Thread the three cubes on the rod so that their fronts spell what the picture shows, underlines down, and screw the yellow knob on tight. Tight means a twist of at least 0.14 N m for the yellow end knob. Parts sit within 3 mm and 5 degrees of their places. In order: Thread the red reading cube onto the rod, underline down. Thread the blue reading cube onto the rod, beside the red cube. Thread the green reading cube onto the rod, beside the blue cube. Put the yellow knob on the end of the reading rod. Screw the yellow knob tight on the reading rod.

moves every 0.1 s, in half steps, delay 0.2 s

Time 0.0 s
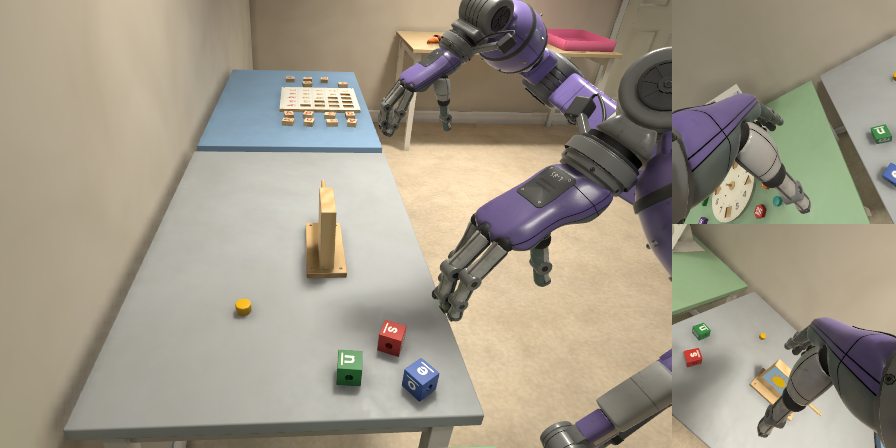C532 R540571454500600500404500472096t515488623i521606624m504606625r487607622e617559499 L543572342500600500596500528096t515512623i521394624m504394625r487393622e599569298

hold
R500494500 L500494500
R502482499e504478500 L500480500e503482501
R503466501e509458500 L503464501e504466503
R501450502e511442499 L503450501e504456507
R500444500e512436496 L502446499e503454510
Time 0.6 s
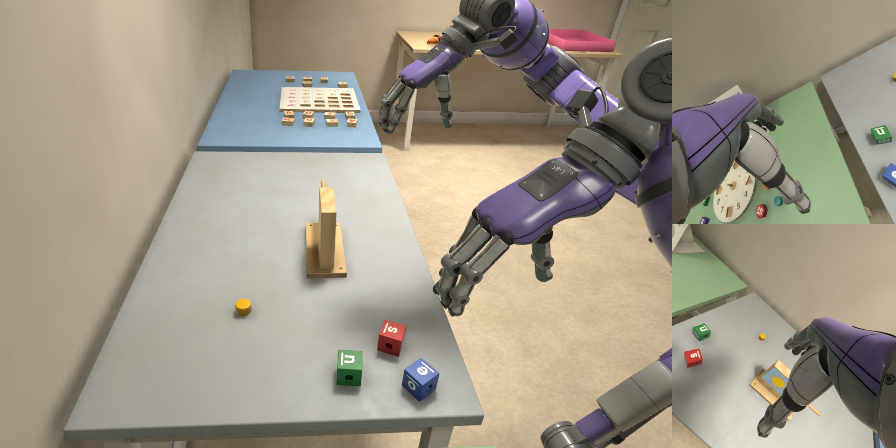C532 R541567454500600500404500472096t515488623i521606624m504606625r487607622e618554499 L544568343500600500596500528096t515512623i521394624m504394625r487393622e600565299

R500450500499500503500e510442497 L500448500499500503500e504458507
R500458500e511450499 L500458500e504462507
R500458500e509450500 L501460502e504464507
R500460500e506448499 L500460500e504462507
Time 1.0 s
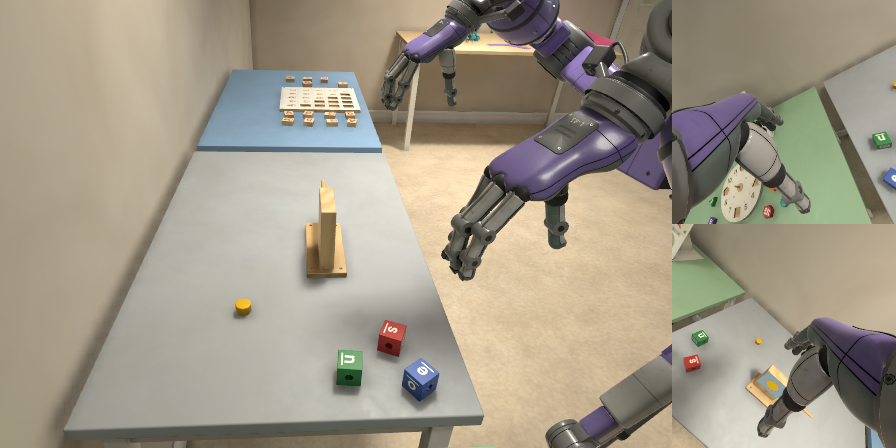C532 R541557454499600500404499472096t515488623i521606624m504606625r487607622e620542498 L544558343499600500596501528096t515512623i521394624m504394625r487393622e601556300

R500458500e508444498 L500458500e505460509
R500456500e508442498 L497456499e505460509
R500466500501500497500e506448499 L497468499501500497500e505468506
R497488499e503466501 Le505484502
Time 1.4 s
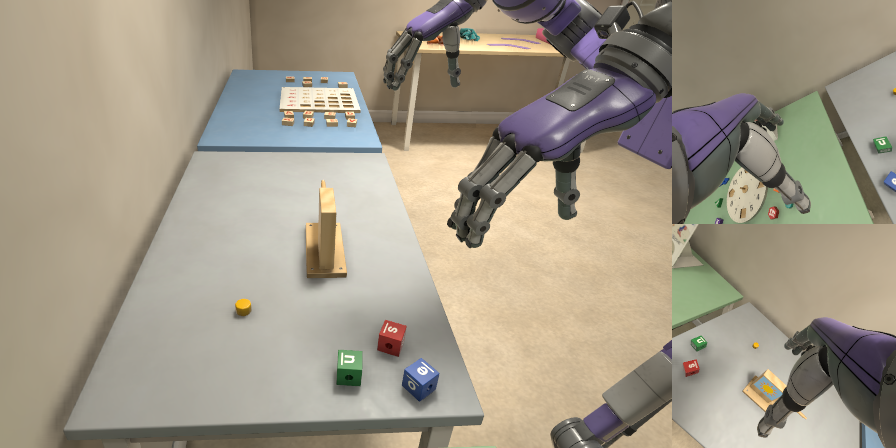C532 R541548454499600500404499472096t515488623i521606624m504606625r487607622e622530498 L544549343499600500596501528096t515512623i521394624m504394625r487393622e601548302

L497502499
R497504499
R500500500
hold
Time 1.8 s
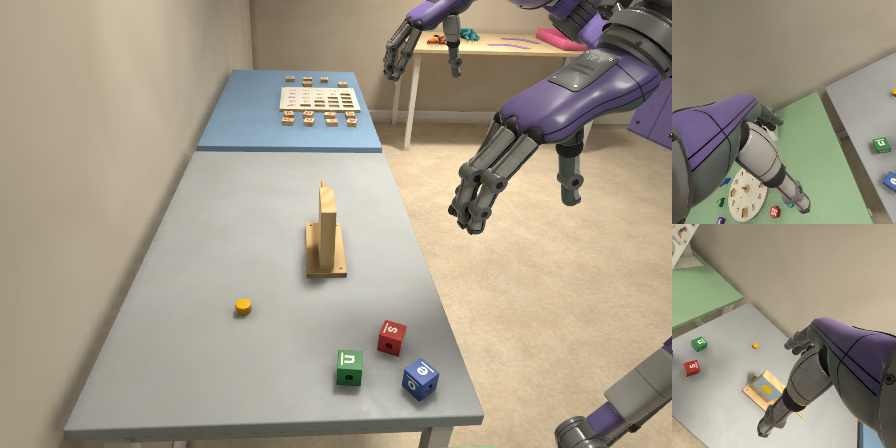C532 R540547454500600500404500472096t515488623i521606624m504606625r487607622e622526498 L543548342500600500596500528096t515512623i521394624m504394625r487393622e602547302

hold
hold
Ri501500500r500489501
Ri502500500m501500500r500458494
Ri502500500m502500500r502437467
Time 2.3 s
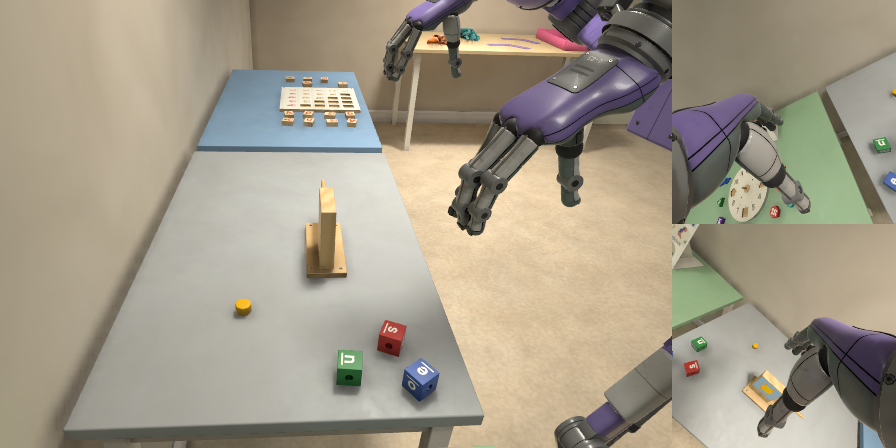C532 R540547454500600500404500472096t515488623i521606624m504606625r487604622e622526498 L543548342500600500596500528096t515512623i521394624m504394625r487393622e602546302

Rr503449447
Rr502478457
Rr501496479
Rr500499493
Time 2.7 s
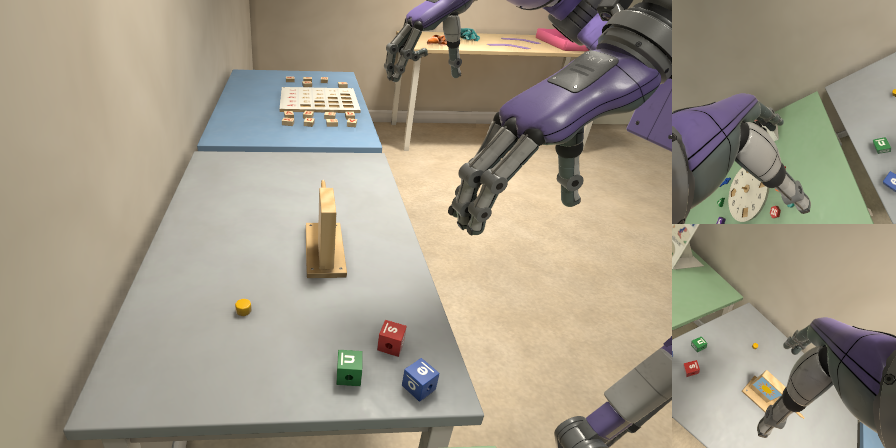C532 R540546454500600500404500472096t515488623i523606624m506606625r490540574e622526498 L543548342500600500596500528096t515512623i521394624m504394625r487393622e602546302

Ri501498501r500500495
R501510497498502501500t500506501i501491501m500494500
R501526493496504502500t500511501i500486501m500488500
R500554487492506502500t500511501i500488500m500488500
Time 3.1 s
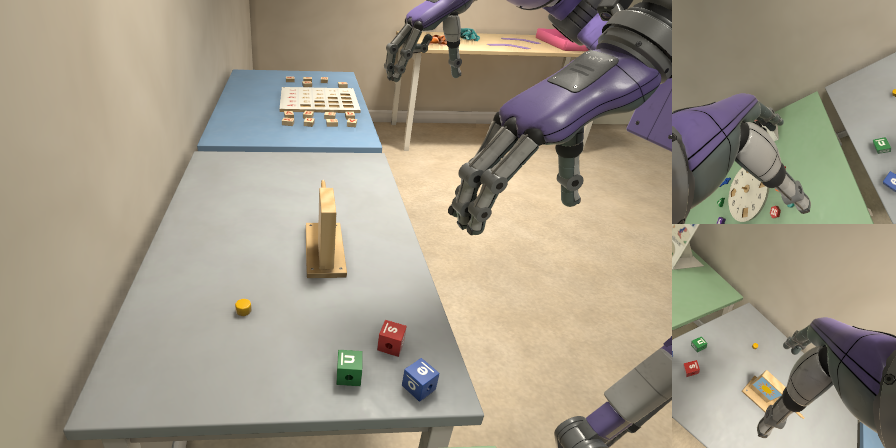C532 R540547454500600500404500473096t515489623i524602625m506605625r490540567e622527498 L543547342500600500596500528096t515512623i521394624m504394625r487393622e602546302

R499582480489510501500t500512500i500490500m500488500
R496598471488512502500t500513500i500496500m500488500
R494602463489514501500t500506500i500495500m500494500
R491600457491514500500t500506500i500496500m501495500 L500500500
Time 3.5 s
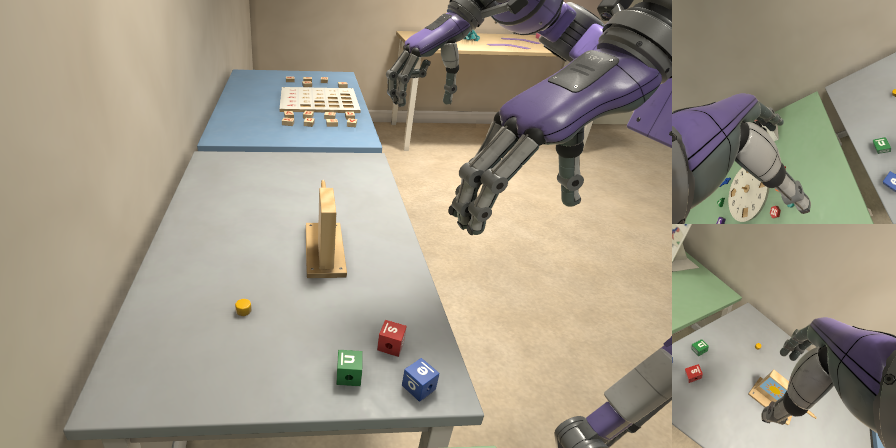C532 R540562449498600493402497479068t515505624i524588626m506589625r490540566e620541501 L543547342500600500596500528096t515512623i521394624m504394625r487393622e602546302

R488598456495516498500i500496500m501497500
R488596455496516497500t500509500m500495500r500500499
R486594451498518496500t500501500m500499500r501500500
R485592445498518496500t500509499i500495499m500495499r500500499
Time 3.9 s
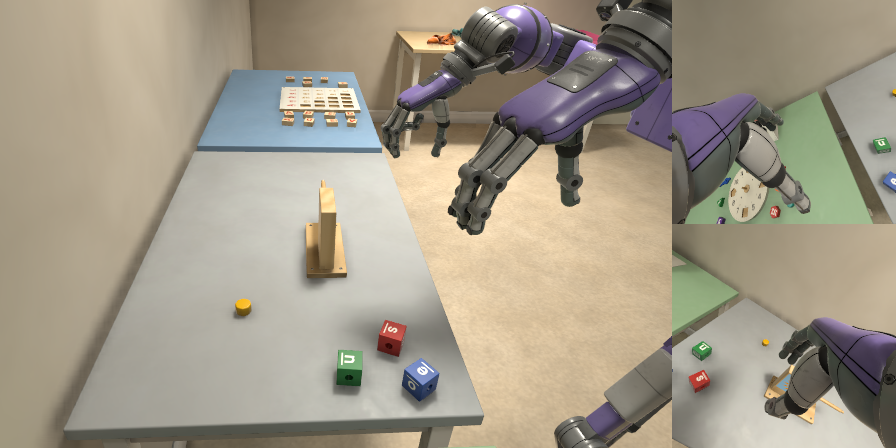C532 R538582440498599489400497491057t515511624i524584626m507583625r490540566e618540500 L543547343500600500596500528096t515512623i521394624m504394625r487393622e602546302

R483590441500518496500t500497500i500499500m500501500r500500501
R484592439501520497500
R485590438503522496500
R486588435505522497500i500501500
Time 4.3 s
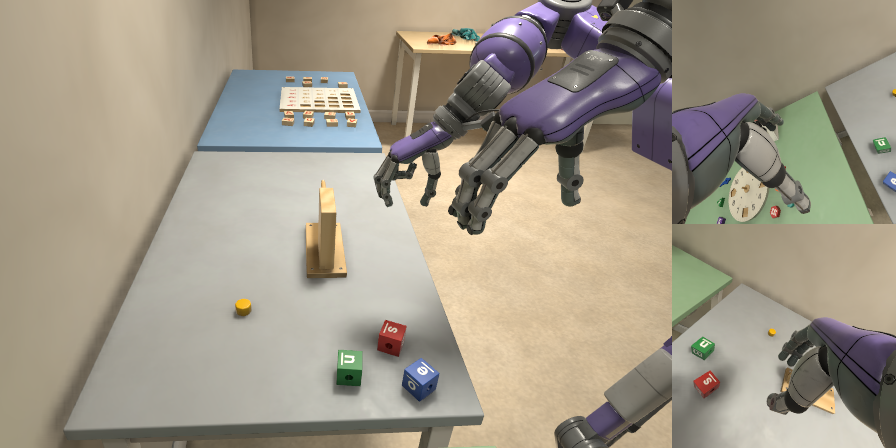C532 R535602429500599489400500504054t515513624i524582625m506582625r490540566e603525488 L543548342500600500596500528096t515512623i521394624m504394625r487393622e602546302

R485588433505522497500
R489588431506524499500
R492588432507524501500e419552402
R493588431508524503500e430578414
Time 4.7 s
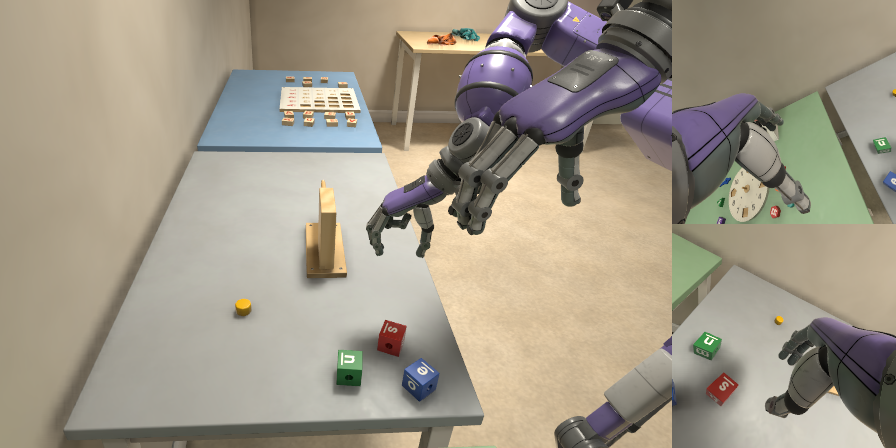C532 R532620416501600493402503520057t515511624i524583625m506583625r490540567e584527468 L543548342500600500596500528096t515512623i521394624m504394625r487393622e602546302

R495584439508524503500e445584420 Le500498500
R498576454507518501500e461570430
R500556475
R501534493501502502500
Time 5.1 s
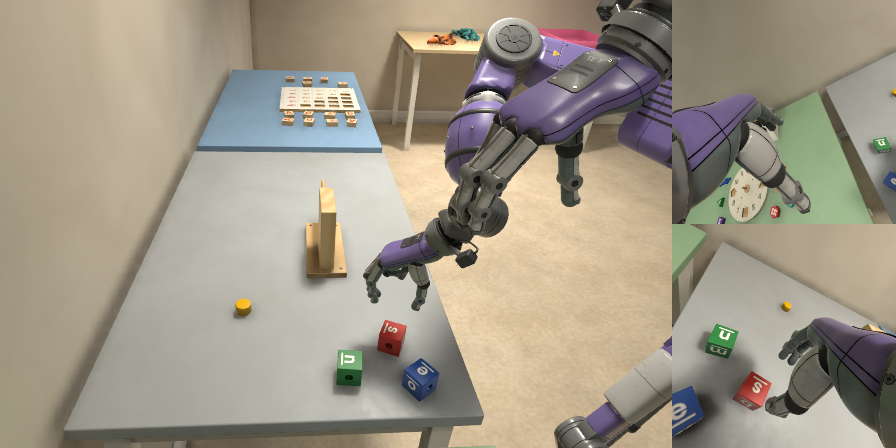C532 R531637404500600499407500536057t515511624i524583625m506583625r490540567e572542451 L543547342500600500596500528096t515512623i521394624m504394625r487393622e602546302

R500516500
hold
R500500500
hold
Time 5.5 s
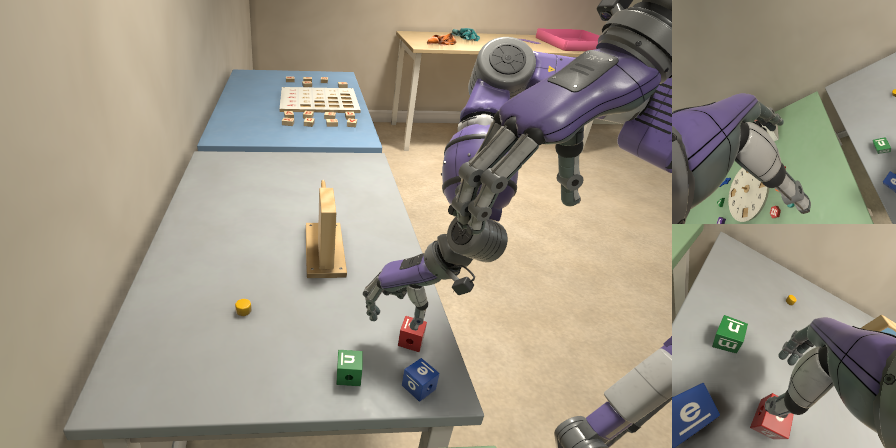C532 R531642403499600500407499537057t515511624i524583625m506583625r490540567e571545449 L543547343500600500596500528096t515512623i521394624m504394625r487393622e602546302

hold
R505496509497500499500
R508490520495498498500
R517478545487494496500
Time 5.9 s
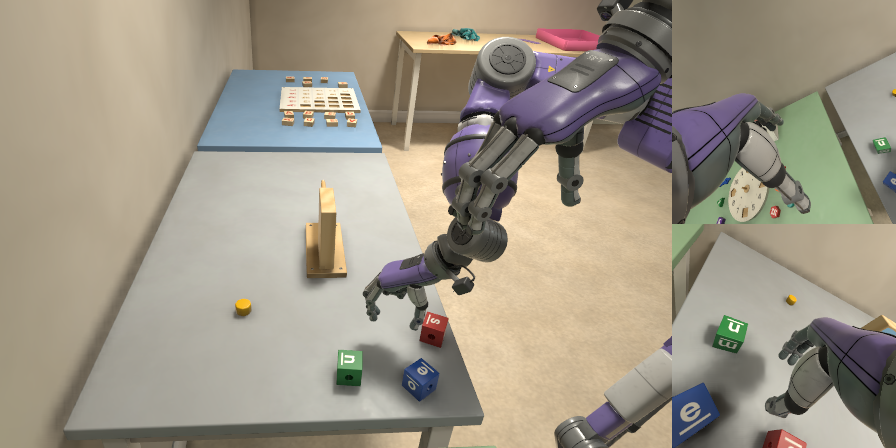C532 R532642403500600499407500537057t515511624i524583625m506583625r490540567e571545450 L543548342500600500596500528096t515512623i521394624m504394625r487393622e602546302

R527464569479490495500
R537458584475490495500
R545458590472490499500
R548462588471490501500
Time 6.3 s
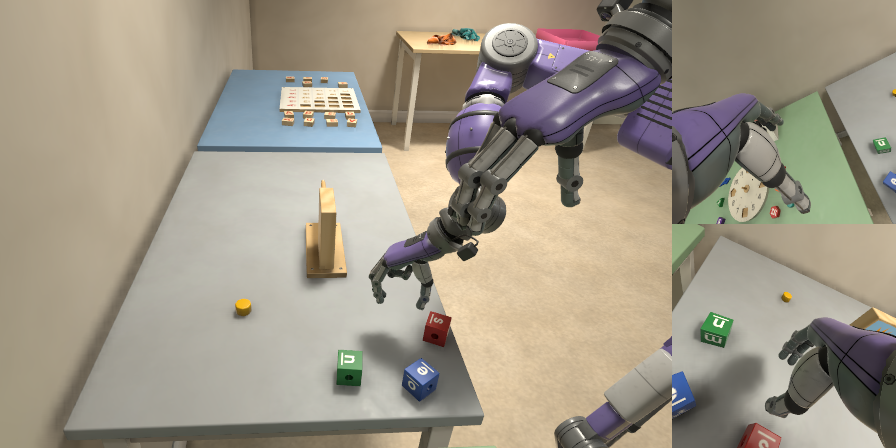C532 R537635415503599487405507531057t515511624i524583625m506583625r490540567e581541470 L543548343500600500596500528096t515512623i521394624m504394625r487393622e602546302

R551466580473494505500
R546478562477498508500
R534494539481500512500
R520510512491504509500
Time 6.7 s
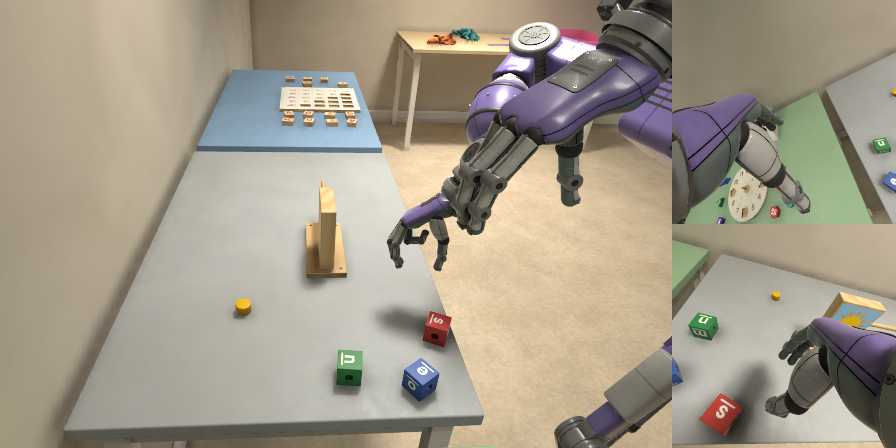C532 R547628431499594467403508525057t515511624i524583625m506583625r490540567e608548497 L544547343500600500596500528096t515512623i521394624m504394625r487393622e602546302

R509522486501506506500
R497530461512506501500
R490534438520506499500
R487536419529508496500
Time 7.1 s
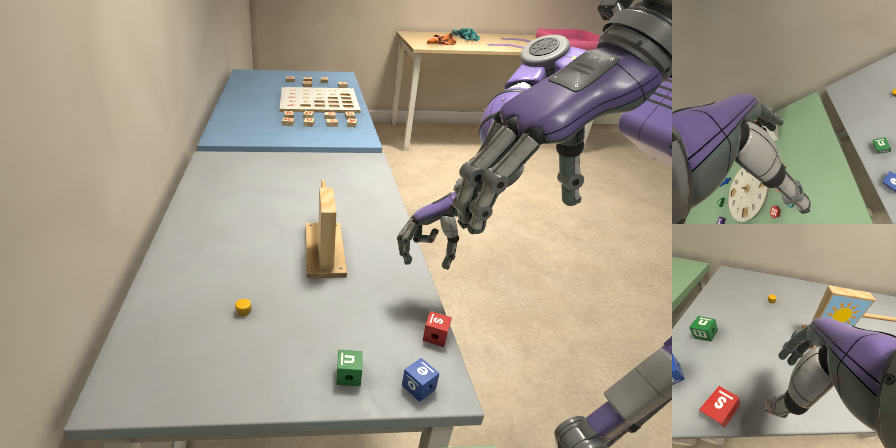C532 R549632429495594468404504528057t515511624i524583625m506583625r490540567e607549496 L544547343500600500596500528096t515512623i521394624m504394625r487393622e602546302

R489540406537508492500
R493538413538508491500
R496530428532506492500
R497518456521504496500
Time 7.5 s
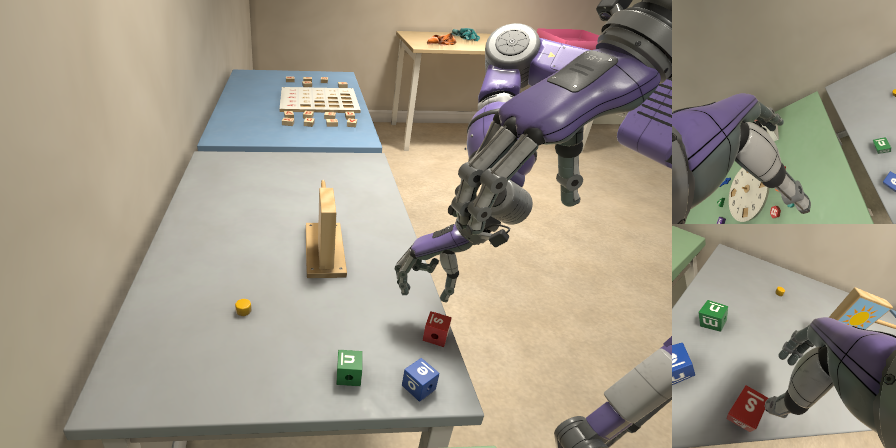C532 R547640413498600491406501533057t515511624i524583625m506583625r490540567e578544466 L543548342500600500596500528096t515512623i521394624m504394625r487393622e602546302

R500506482
R501502497502500499500
hold
hold
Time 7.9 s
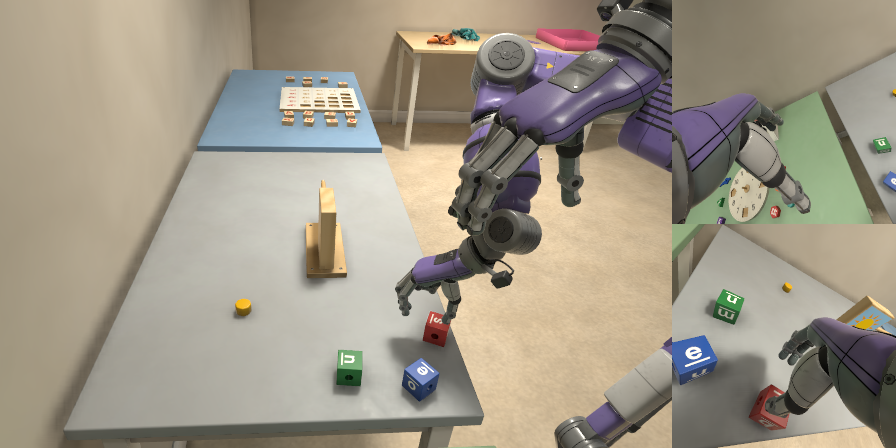C532 R547642407500600500406500535057t515511624i524583625m506583625r490540567e573545455 L543547343500600500596500528096t515512623i521394624m504394625r487393622e602546302

R501494511497498499500
R502486530491498496500
R506474560483496493500
R512464584473496492500
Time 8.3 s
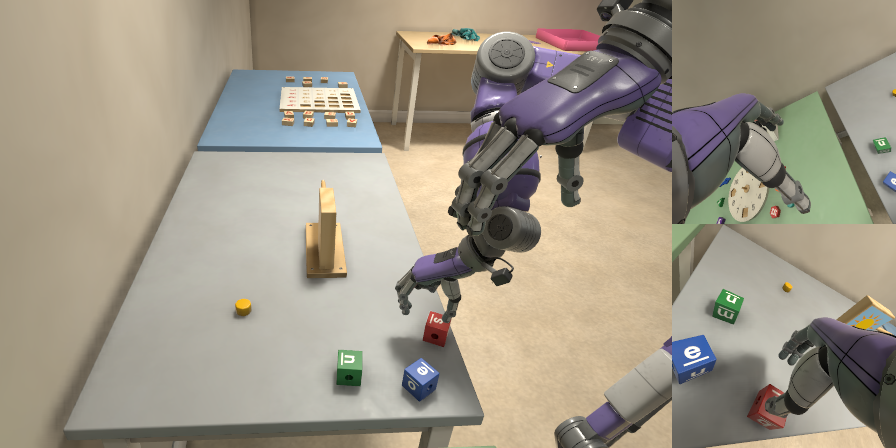C532 R547641410501600497406502534057t515511624i524583625m506583625r490540567e575544459 L543548342500600500596500528096t515512623i521394624m504394625r487393622e602546302

R517460597468496494500
R521462597466496500500
R522476577469498505500
R519490553475502509500
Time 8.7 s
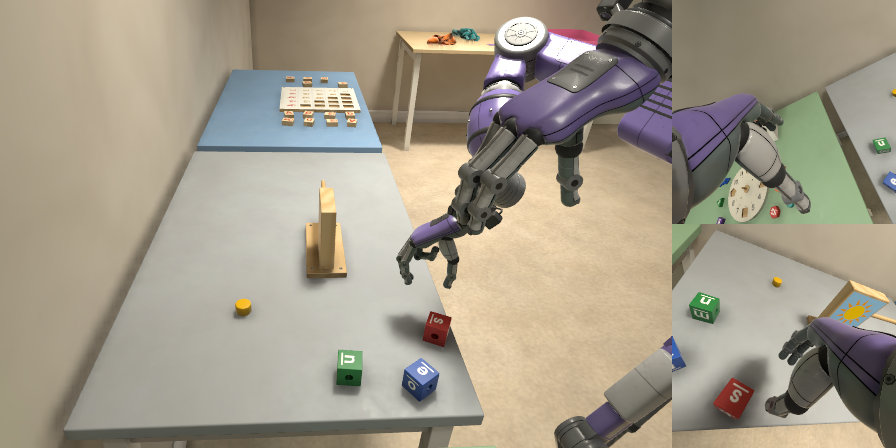C532 R550633427505597477405512530057t515511624i524583625m506583625r490540567e598544489 L543547343500600500596500528096t515512623i521394624m504394625r487393622e602546302

R511504526484504508500
R501514497497506506500
R496520466508506503500
R493524443518506500500
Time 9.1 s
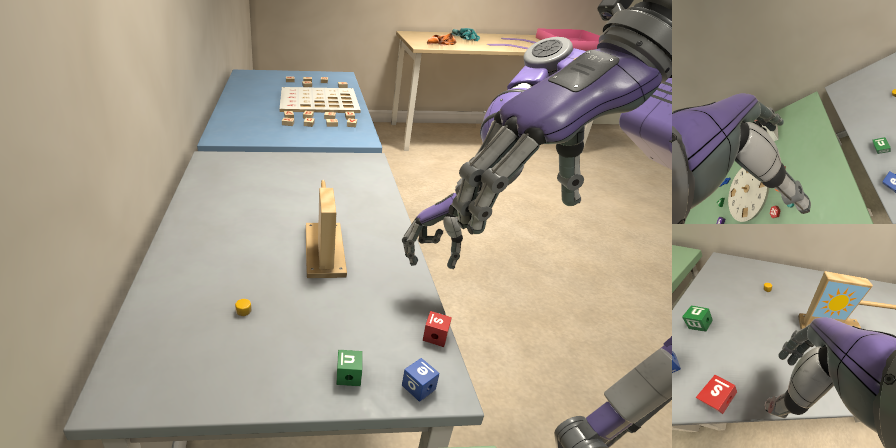C532 R552633433499594465405510530057t515511624i524583625m506583625r490540567e613552499 L544547343500600500596500528096t515512623i521394624m504394625r487393622e602546302

R497526420529506499500
R504530408537506497500
R510528411538504496500
R512526428534504496500
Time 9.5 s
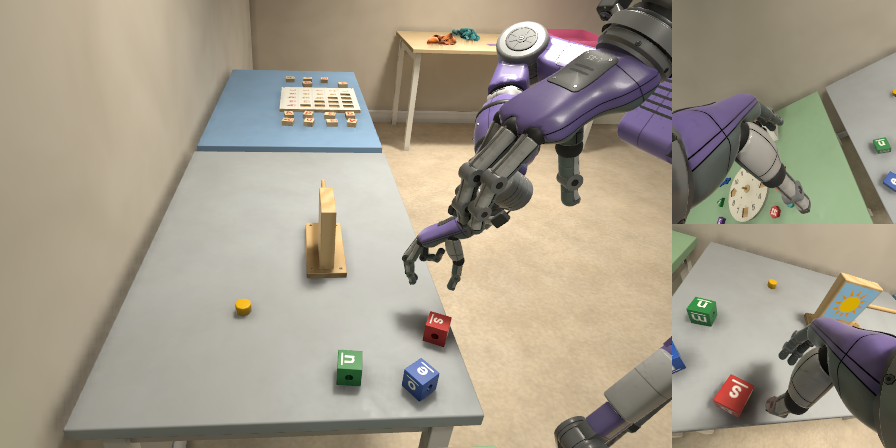C532 R552639419499599483407505536057t515511624i524583625m506583625r490540567e585543476 L543547343500600500596500528096t515512623i521394624m504394625r487393622e602546302

R510518454524502499500
R505508479
hold
R501500502
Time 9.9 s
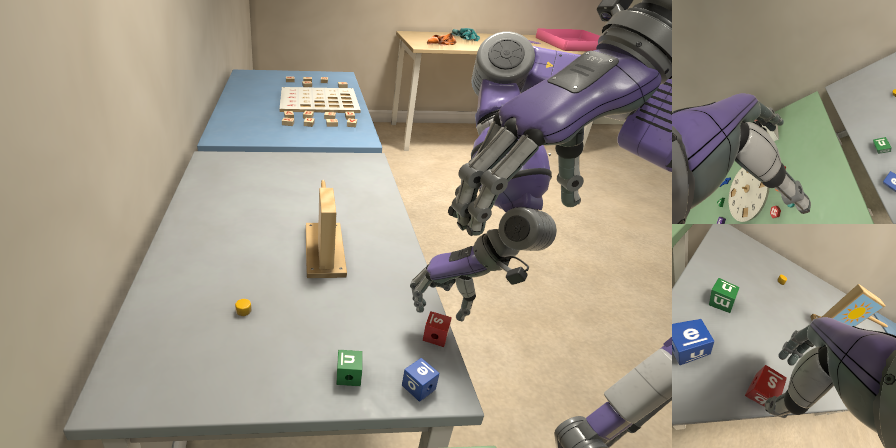C532 R554643409500600500407500538057t515511624i524583625m506583625r490540567e573545455 L543548342500600500596500528096t515512623i521394624m504394625r487393622e602546302

hold
R502510499
R500524500
R500538500
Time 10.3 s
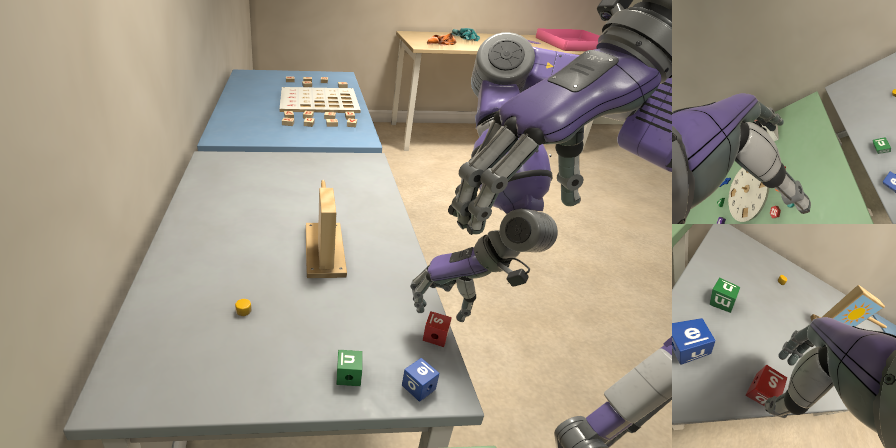C532 R554643409500600500407500538057t515511624i524583625m506583625r490540567e573545455 L543547342500600500596500528096t515512623i521394624m504394625r487393622e602546302

R500546500
R502544499
R500532500
R500518500
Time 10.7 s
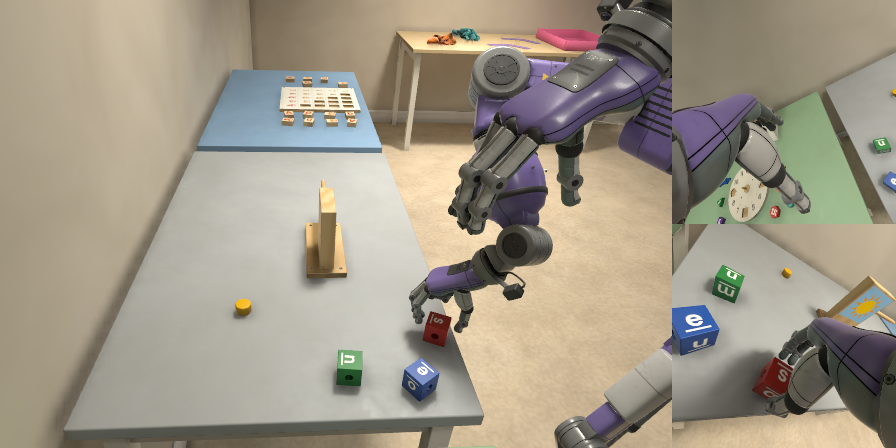C532 R554652409500600500407500538057t515511624i524583625m506583625r490540567e572551453 L543548342500600500596500528096t515512623i521394624m504394625r487393622e602546302

R500508500
hold
Rt500501500m500499500
Rt500506500i500494500m500494500
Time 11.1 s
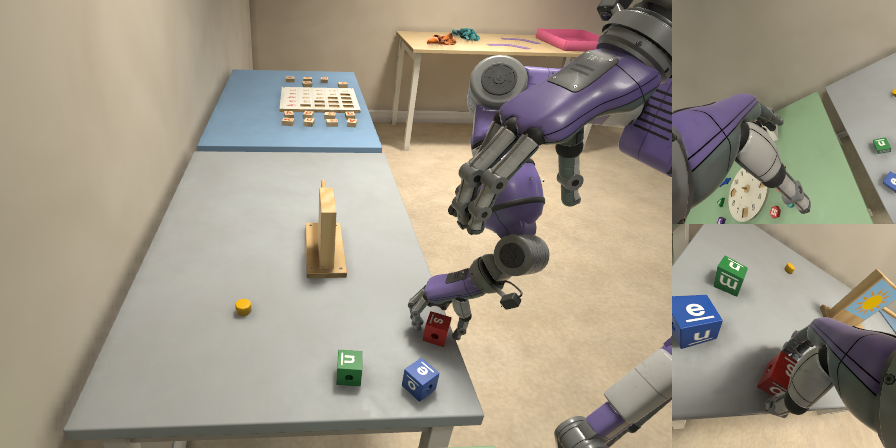C532 R554654409500600500407500538057t515511624i524583625m506583625r490540567e572553452 L543547342500600500596500528096t515512623i521394624m504394625r487393622e602546302

Rt500512500i500488500m500488500
Rt500505500i500498500m500498500r500500499
Rt501516497i499493499m500493498r500500497
Rt500498500i500496500m500496500r500500499
Rt500508499i500493499m500493499
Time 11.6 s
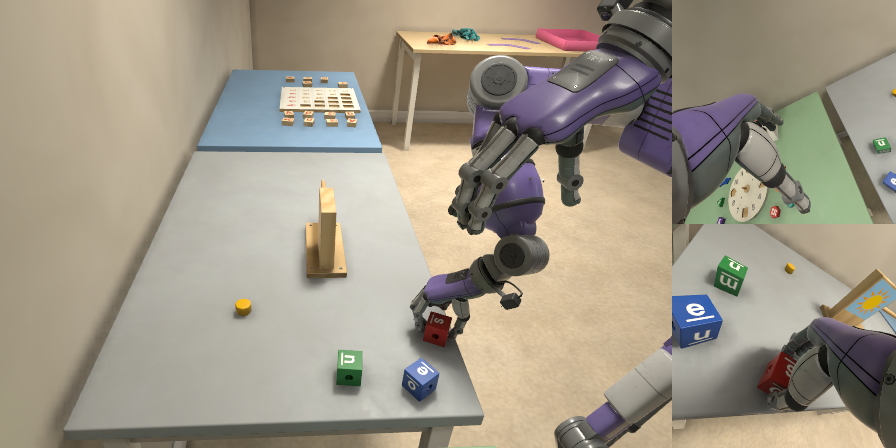C532 R554654409500600500407500538042t515519624i524576626m506576625r490540566e572553452 L543547342500600500596500528096t515512623i521394624m504394625r487393622e602546302

Rt501520495i499488498m500489497r500500498
Rt503535489i498485496m499486495r500500497
R500492500t503533489
R500482500t503532490i499484496m499485495r500500497
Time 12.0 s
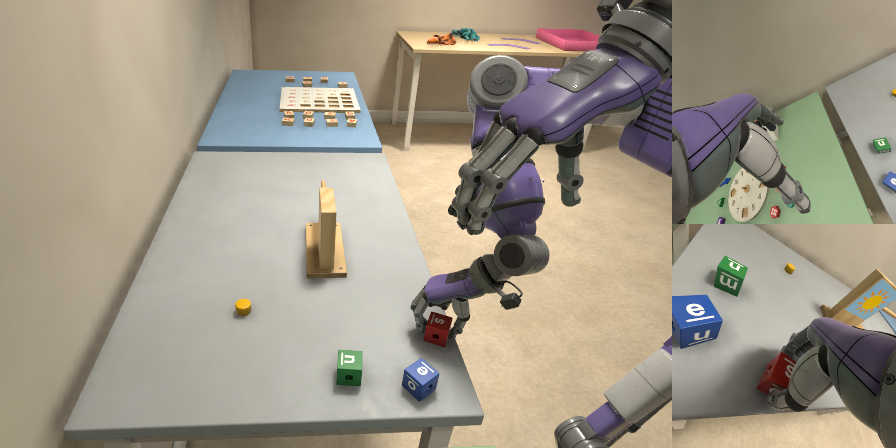C532 R554654409500600500407500538037t515520624i524572625m507572625r490540564e572553452 L543547342500600500596500528096t515512623i521394624m504394625r487393622e602546302

R500468500t503529491
R500454500t502526493i499486497m500487496r500500497
R500452500t502523494i499488498m500489497r500501497
R500462500t502519495i499490498m500491497
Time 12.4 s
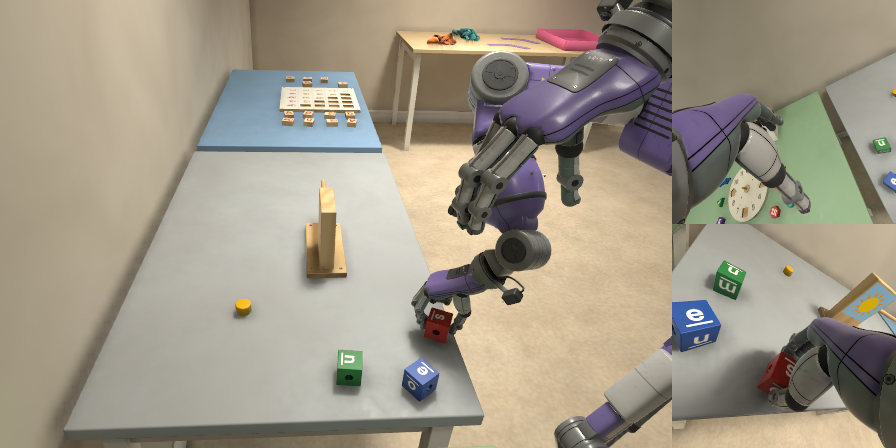C532 R554649409500600500407500538036t515521624i524572625m506572625r490540560e572549454 L543547342500600500596500528096t515512623i521394624m504394625r487393622e602546302

R500478500t501516497i499492499m500492498r500501498
Rt501513498i499493499m500493499r500501498
Rt501512498i499494499m499494499
Rr500501499
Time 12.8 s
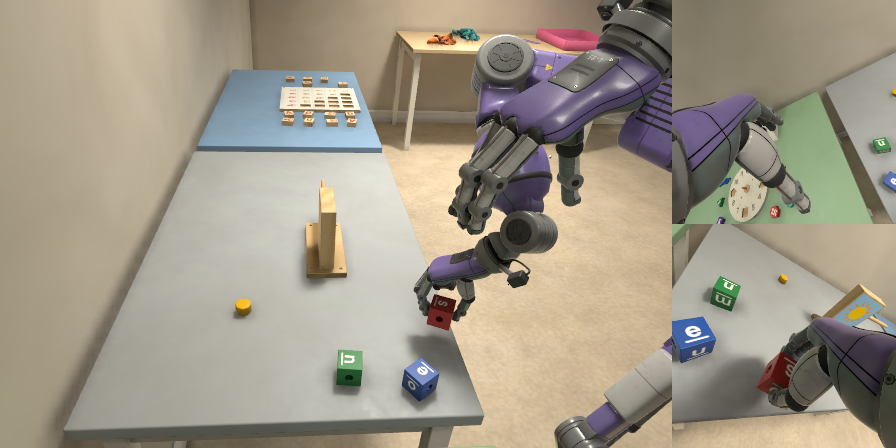C532 R554643409500600500407500538037t515520624i524572626m507573625r490541557e573545456 L543547342500600500596500528096t515512623i521394624m504394625r487393622e602546302

Rt501511498r500501499
R500492500t501512498
R500476500t501514497m500494498
R500448500i499493499
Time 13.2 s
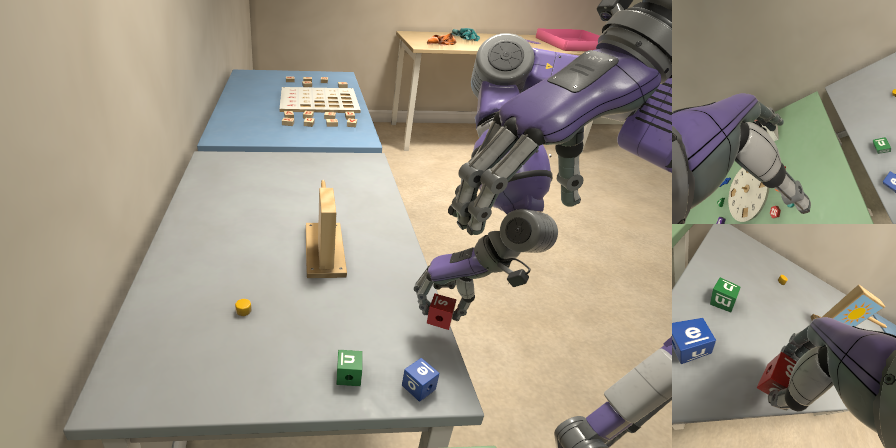C532 R554643409500600500407500538037t515520624i524573626m506573626r490543556e573545456 L543547342500600500596500528096t515512623i521394624m504394625r487393622e602546302

R500420500t502515497m500493498
R500400500t502516497
R500392500t502517496i500491498m500492497
R500396500499500498500t501517496
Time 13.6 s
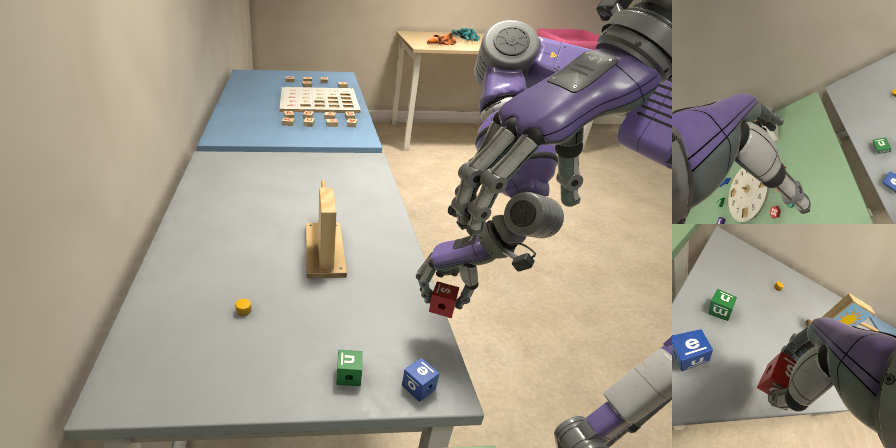C532 R554630409500600500407500538037t515520624i523573626m506573626r490543555e577535461 L543547342500600500596500528096t515512623i521394624m504394625r487393622e602546302

R500408500t501516497
R500428500i499492498
R500452500t501518496i499491498
R500476500t501519496
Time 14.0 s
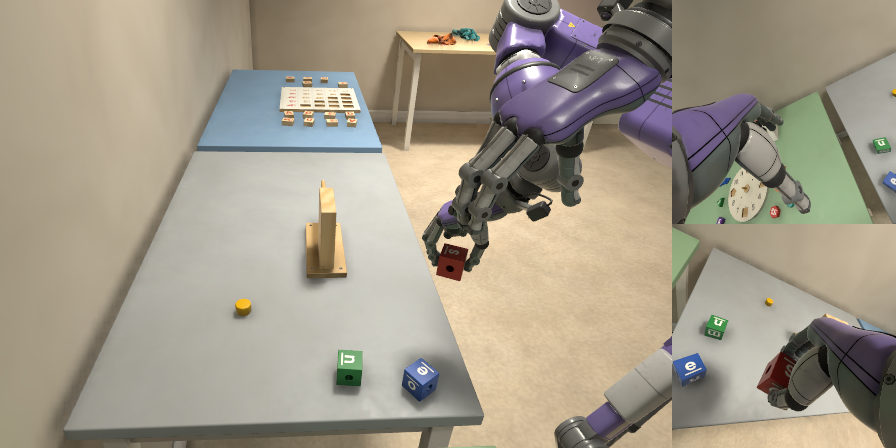C532 R554610409500600499407500538037t516520624i524572626m506572625r490543555e584524466 L543547342500600500596500528096t515512623i521394624m504394625r487393622e602546302

Rm500492498
Rt501520495
hold
hold
